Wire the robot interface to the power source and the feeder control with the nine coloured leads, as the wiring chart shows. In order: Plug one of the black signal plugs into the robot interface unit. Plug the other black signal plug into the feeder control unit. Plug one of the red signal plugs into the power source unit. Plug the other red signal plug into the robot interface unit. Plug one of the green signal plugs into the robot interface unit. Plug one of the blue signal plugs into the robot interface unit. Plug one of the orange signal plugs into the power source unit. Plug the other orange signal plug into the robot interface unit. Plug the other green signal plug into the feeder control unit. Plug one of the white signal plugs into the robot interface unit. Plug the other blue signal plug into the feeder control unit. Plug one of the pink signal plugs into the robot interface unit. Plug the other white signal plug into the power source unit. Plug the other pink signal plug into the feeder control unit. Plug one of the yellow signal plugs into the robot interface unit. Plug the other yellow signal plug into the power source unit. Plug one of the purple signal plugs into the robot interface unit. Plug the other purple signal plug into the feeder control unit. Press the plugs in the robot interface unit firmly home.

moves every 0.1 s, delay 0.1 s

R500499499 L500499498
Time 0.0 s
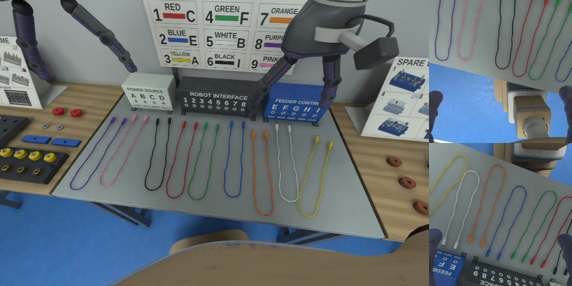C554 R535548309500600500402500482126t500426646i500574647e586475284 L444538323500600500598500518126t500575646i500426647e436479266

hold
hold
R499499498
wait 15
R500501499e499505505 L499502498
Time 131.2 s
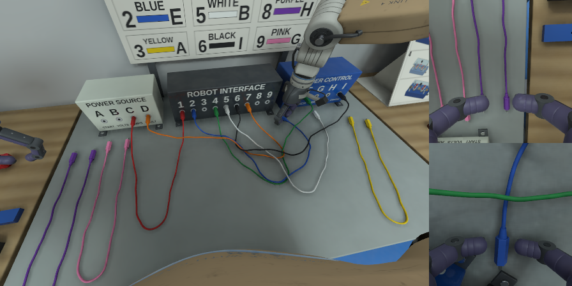C554 R563604356501600500428500431026t500479630i500522631e590513312 L404572294500600500402500482023t500520631i500481631e380494246

Ri500495500
Rt500502500i500495500
Rt500502500i500495500
Rt500502500i500495500
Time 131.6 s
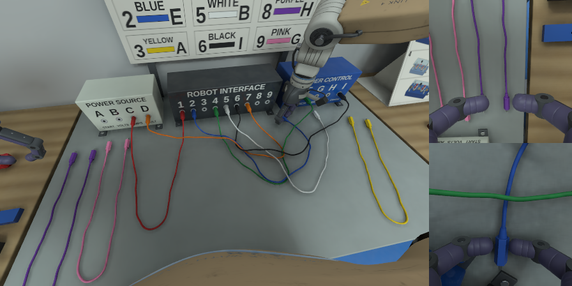C554 R563604356501600500428500431014t500484630i500515631e590513312 L404572294500600500402500482023t500520631i500481631e380494246

Rt500503500i500495500
Rt500499500i500499500
Rt500506496i500490494
Rt500513491i500480486
Rt500517487i500475480
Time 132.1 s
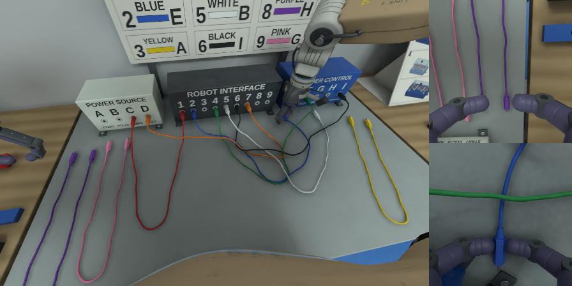C554 R563604356501600500427500431009t500486630i500512630e590513312 L404572294500600500402500482023t500520631i500481631e380494246

Rt500515490i500478484
R500492499t500516490i500476483
R500479499i500475482
R500470499501503500500t500516489
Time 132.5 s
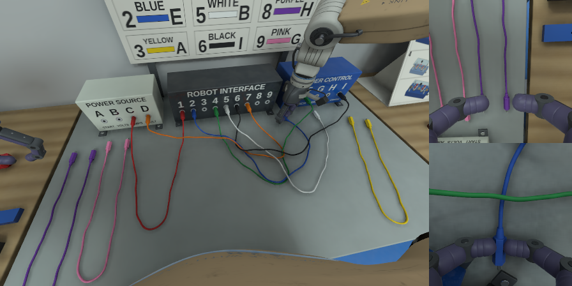C554 R563603356501600500427500431006t500488629i500510629e590512312 L404572294500600500402500482023t500520631i500481631e380494246

R500469499501509499500
R502472498501514498500
R504476498501516497500
R508482498501517497500
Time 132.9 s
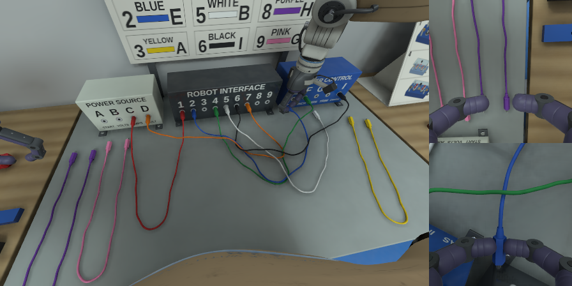C554 R563591356502600501420502440006t500488629i500510630e590507310 L404572294500600500402500482023t500520631i500481631e380494246

R515489497501516497500e500494497
R520495497501516498500e504495496
R522499497501517498500
R518505500501517497500
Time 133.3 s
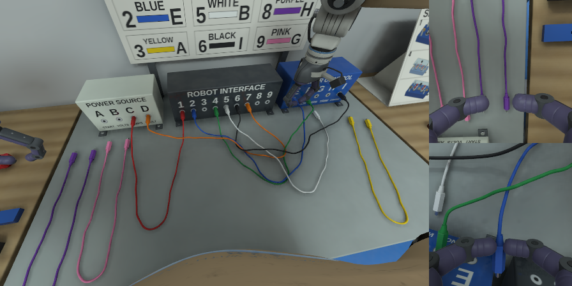C554 R568586355506600502409506460006t500488629i500510630e591503308 L404572294500600500402500482023t500520631i500481631e380494246

R511512505501515497500
R504516509501511498500
R500516513501506499500
R499511511
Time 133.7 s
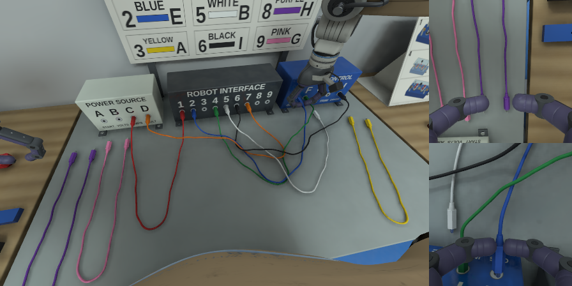C554 R574590357510600501402510481006t500488629i500510630e591507309 L404572294500600500402500482023t500520631i500481631e380494246

hold
hold
hold
hold
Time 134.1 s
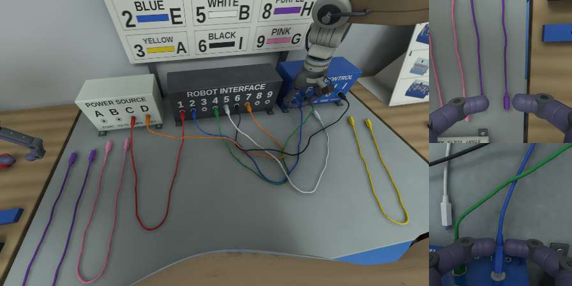C554 R573594360510599502402510482006t500488629i500510630e588509311 L404572294500600500402500482023t500520631i500481631e380494246

R501500499496500499500
R501501499492500498500
R499500502494500499500
R498499504
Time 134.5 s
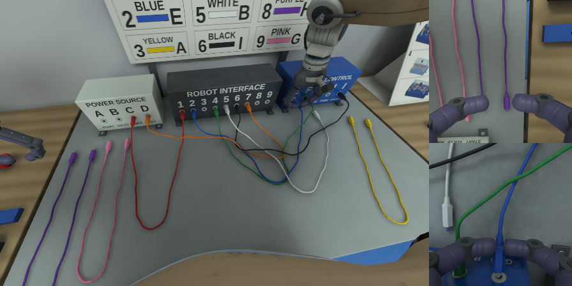C554 R573594360511599496402510482006t500488629i500510630e583510313 L404572294500600500402500482023t500520631i500481631e380494246

R499498503
hold
R500499501
hold
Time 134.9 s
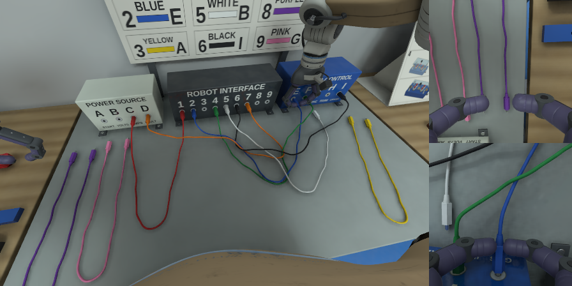C554 R573594362511599494402510482006t500488629i500510630e580512314 L404572294500600500402500482023t500520631i500481631e380494247

R500499501
R499499504
R499499506
R498498508
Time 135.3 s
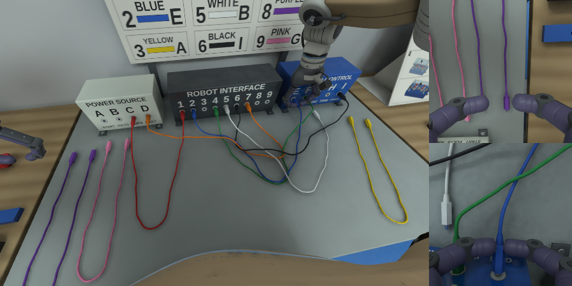C554 R573594362511599494402510482006t500488629i500510630e579512315 L404572294500600500402500482023t500520631i500481631e380494247

R498498509
R499499507
R499499506
hold
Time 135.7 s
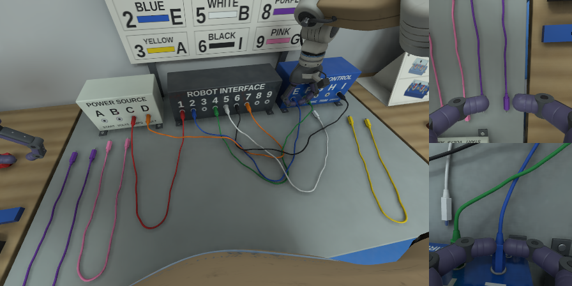C553 R573594364511599494402510482006t500488629i500510630e575514316 L404572295500600500402500482023t500520631i500481631e380494247

hold
R500500501t500509495i500486492 L512503511
R501500498t500501500i500499500 L523508522
R501500498t500498500i500502500 L531511530500501500500
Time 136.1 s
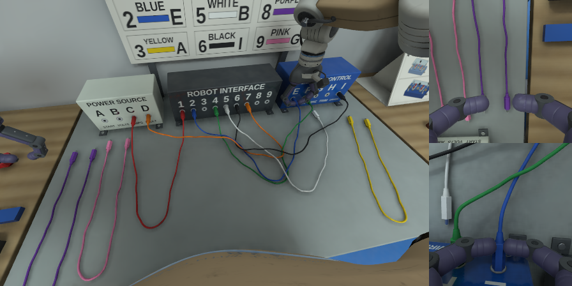C553 R573594364512599495402510482006t500488629i500510630e576513316 L406573297500600500402500482023t500520631i500481631e381494250

R501497497t500496500i500504500 L535512533
R500485493t500492500i500508500 L537513534501501500500
R499472487i500508500 L537513534
R495465476500500501500t500497500i500505500e512471486 L537513534501501499500e538508535
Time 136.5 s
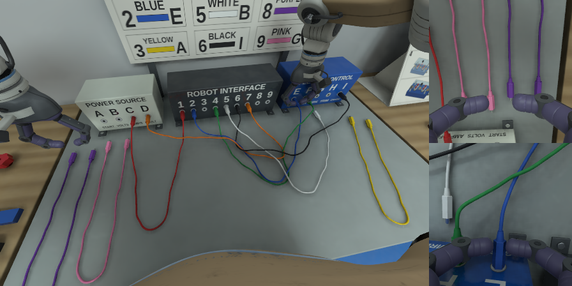C554 R573592362511599495402510482014t500483630i500514630e578511313 L419578309499600499401499484023t500520631i500481631e392495264

R491466466500500502500e520465479 L535515533
R486468459501500503500e524467476 L525521525502501500500
R483472458501500504500e521472476 L514526514
R481472458501500504500e517476476 L505518505
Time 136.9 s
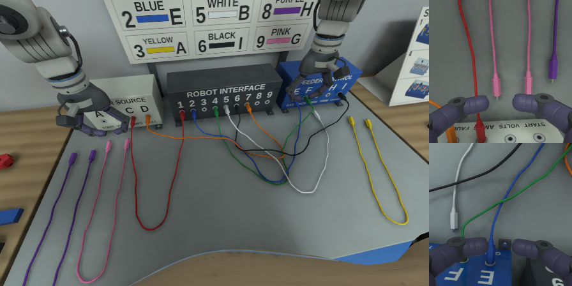C554 R569579351509600497402508482022t500480629i500519630e587497305 L433586323500600499401499485023t500520631i500481631e406499277

R481472458500500504500e515480478 L501506501
R481472458500500503500e512481477
R482473459501501503500e509481476
R484476463500501503500e508485479
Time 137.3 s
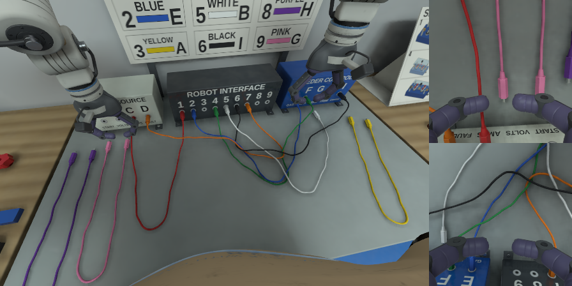C554 R561567334504600499402504481022t500480629i500519630e595488294 L434591325500600500401500485023t500520631i500481631e407502279

R487480469500500503500
R492489482
hold
hold
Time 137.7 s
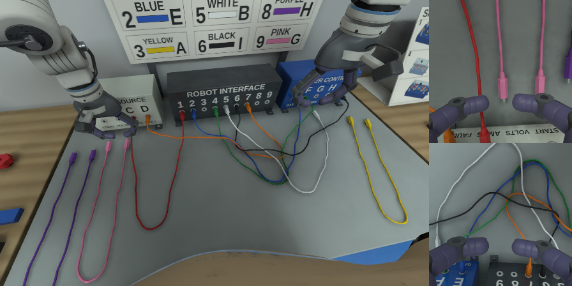C554 R556560323501600501402501482022t500480629i500519630e599483287 L434591325500600500401500485023t500520631i500481631e407502280

R499499499
L499501498
L498514498500499500500
L497527498500498500500
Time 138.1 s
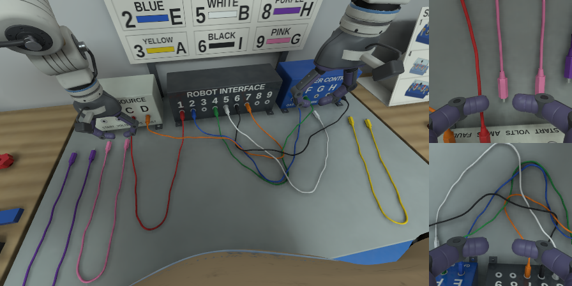C554 R556560322501600500402501482022t500480629i500519630e598483287 L434591325500600500401500485023t500520631i500481631e407502279

L498530499
L499523499
L500513498i500500499
hold
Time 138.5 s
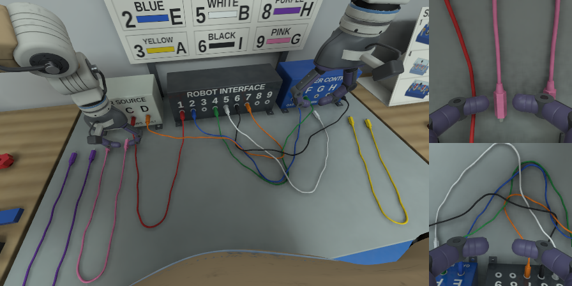C554 R556560322501600500402501482022t500480629i500519630e598483287 L433602325500600500401500483022t500520631i500481631e406509282

hold
Li500499501
Lt500495500i500504501
hold
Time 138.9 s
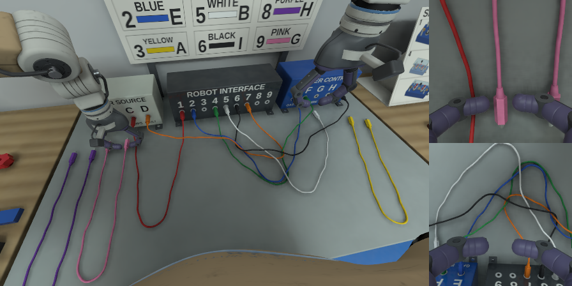C554 R556560322501600500402501482022t500480629i500519630e598483287 L434603325500600500401500483022t500520631i500482630e406510283

Lt500495500i500504501
Lt500496499i500505500
Li500505500
Lt500497500i500505500
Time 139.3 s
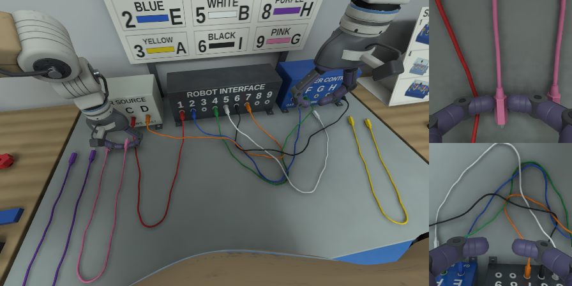C554 R556560322501600500402501482022t500480629i500519630e598483287 L434603325500600500401500483010t500514630i500487630e406510283

Lt500498498i500505497
Lt500497498i500506497
L499497499
L499484499
L500469499500498500500t500497499i500505498
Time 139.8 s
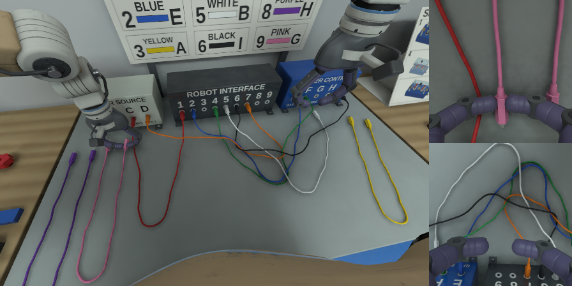C554 R556560322501600500402501482022t500480629i500519630e598483287 L433603324500600500401500483007t500513629i500489630e406509283

L500460499500493500500t500496498i500506497
L498461497500486500500i500507497
L489470491500483500500t500495497i500508496e494485488
L480482483499482500500i500509495e483490485
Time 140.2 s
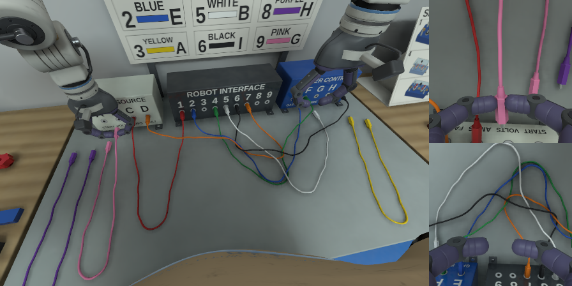C554 R556560322501600500402501482022t500480629i500519630e598483287 L433588324500600501405500470006t500512630i500489630e406502279

L473491477499481500500t500494497i500510495e475496483
L471496475500481499500e471501482
L470498474500481500500t500493496i500511494
L471499474499482500500t500492496i500512493
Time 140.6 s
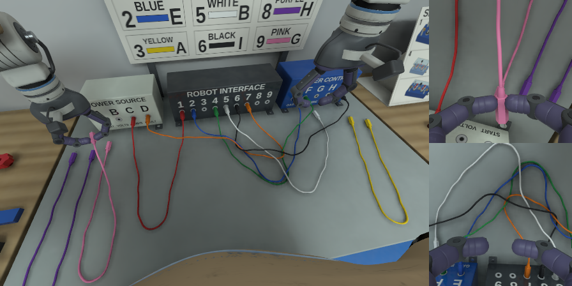C554 R556560322501600500402501482022t500480629i500519630e599483287 L422584315500600501416501445006t500512630i500490630e395499271

L470499475499481500500t500491495i500513492
L470499475499482500500e478500476
L471499475499487500500t500490494i500515491e482496475
L475499477500493501500e484498477
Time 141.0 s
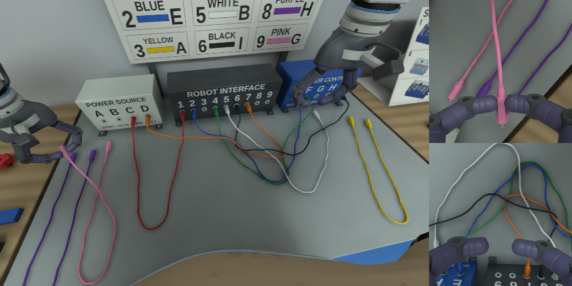C554 R556560322501600500402501482022t500480629i500519630e599483287 L410584305501600500433500426006t500512630i500489630e384500261

L484499485500497501500i500517490
R501499499 Lt500489493i500517489
L500498499
Lt500488492i500519488
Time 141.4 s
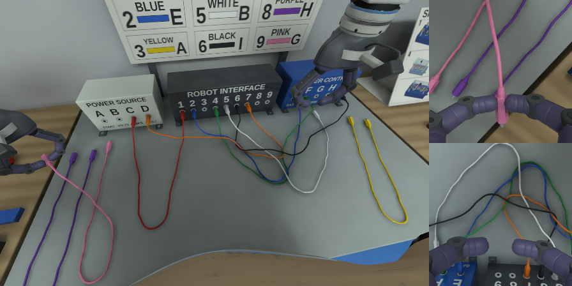C554 R556560323501600500402501482022t500480629i500519630e599483288 L404585300500600500436500423006t500512630i500490631e379500254

hold
Lt500487491i500520486
B500497496
Lt500486491i500521485 B500488484
B499475467
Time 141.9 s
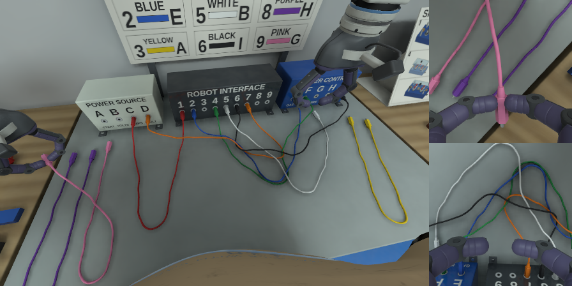C554 R556560323501600500402501482022t500480629i500519630e599483288 L404584300500600500436500423006t500512630i500490631e380500254

Lt500485490i500522484 B497462451
Lt500485489i500523483 B496453438
R503499499500500501500 B496449433
Lt500484489i500524482 B496448432
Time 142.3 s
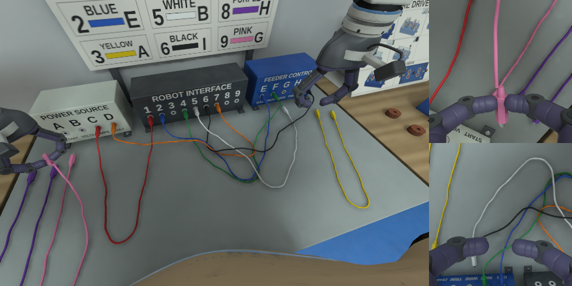C554 R557560323501600500402501482022t500480629i500519630e600483287 L405584300500600500436500423005t500512630i500490631e380500254

Lt500484488i500525481 B496451436
R500499498 B497460448
Lt500483487i500526479 B498470461
B500484480
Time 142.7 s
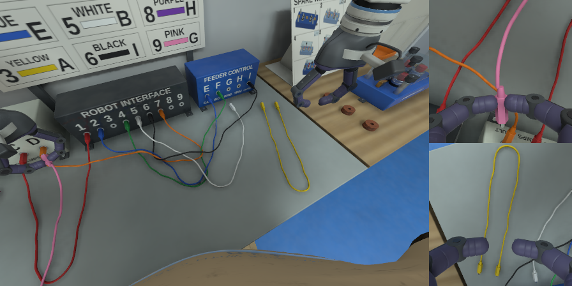C554 R556560322500600500402500482022t500480629i500519630e598483287 L404584300500600500436499423005t500512630i500490631e378500254

Lt500482486i500527478 B501491488
B504486480
B508475464
B511464450
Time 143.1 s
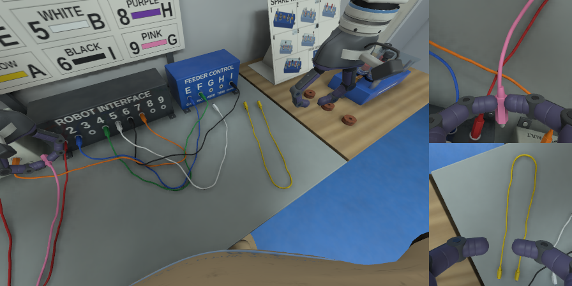C553 R556559323501600500402501482022t500480629i500519630e600483288 L404585300500600500436500423005t500512630i500489631e381500255

B513456440
B514452434
B514452432
B512456438
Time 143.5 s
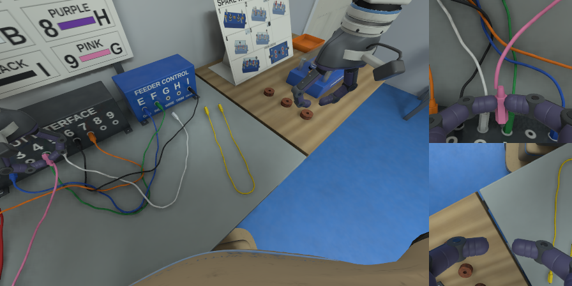C554 R556560323500600500402500482022t500480629i500519630e599483287 L404584300500600500436500423005t500512630i500489631e379500254

B510463448
B508473462
B505486479
hold
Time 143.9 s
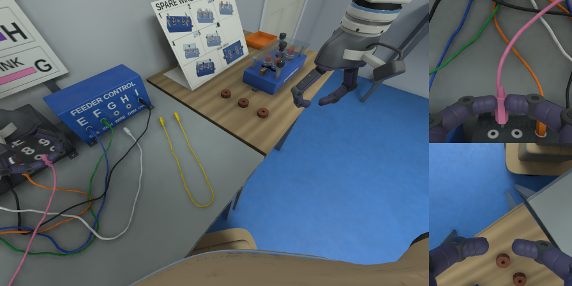C554 R556560322500600500402500482022t500480629i500519630e598483287 L404584300499600500436499423005t500512630i500489631e378500253

hold
hold
hold
hold
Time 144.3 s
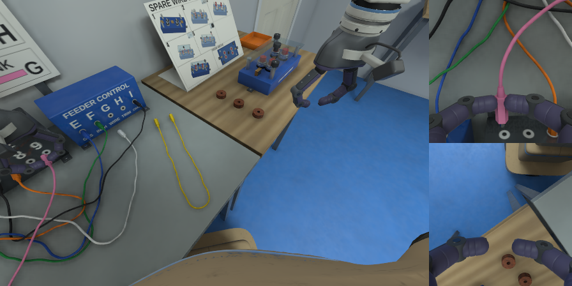C554 R556560323500600500402500482022t500480629i500519630e599483288 L404584300500600500436500423005t500512630i500489631e380500254

hold
hold
L492512503
L484524508
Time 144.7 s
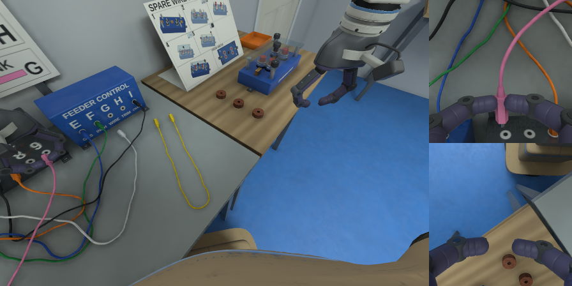C554 R556560323500600500402500482022t500480629i500519630e599483287 L404584300500600500436500423005t500512630i500489631e379500254

L480523512
L482512513501499500500
L489504508
hold
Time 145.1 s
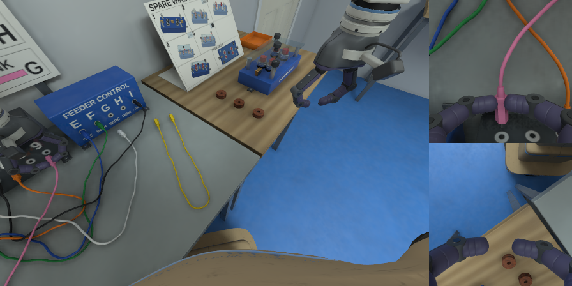C554 R556560323500600500402500482022t500480629i500519630e599483287 L397593305500600500437500423005t500512630i500490631e378505257

hold
hold
hold
hold
L502498500
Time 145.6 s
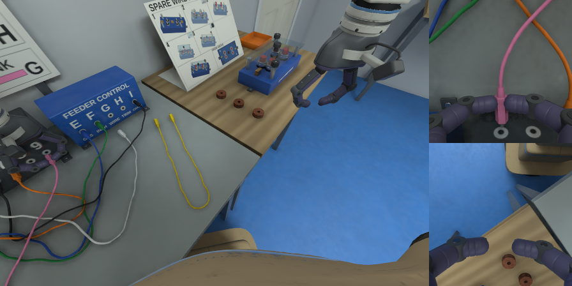C554 R556560323500600500402500482022t500480629i500519630e599483287 L395593306500600500437500422005t500512630i500490631e378506257

L503498500
L503499500
hold
hold
